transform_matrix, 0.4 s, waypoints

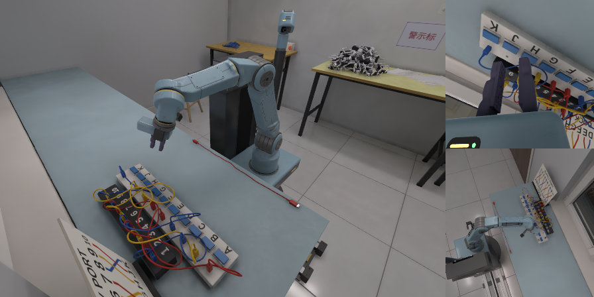R -61 -527 137, -25 -20 -95, 76 56 -32, 19. Base. Camera 478 -782 555, -55 58 -60, 72 70 2
matrix: -0.598 0.763 -0.246 -0.061 0.801 0.563 -0.201 -0.527 -0.015 -0.317 -0.948 0.137; gripper: 0.019
base: 0.000 0.000 0.000

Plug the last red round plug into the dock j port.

matrix: -0.738 0.502 -0.452 -0.071 0.583 0.811 -0.051 -0.444 0.340 -0.301 -0.891 0.113
